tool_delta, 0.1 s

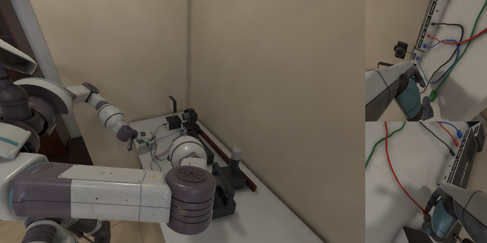R 97 740 622, 48 70 -53, 9 56 82, 0, tips 24 44 133, 27 71 136, 9 56 78. L -279 767 999, -13 80 58, -93 10 -36, 17, tips 24 -32 133, 25 -84 135, 8 -54 92. Base. Camera 805, 0 51 86, 100 1 0

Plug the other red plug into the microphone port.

R465524502493494485500t502513494i502488494m500500500 L500500500t500500500i499500500m500500500 B500500500
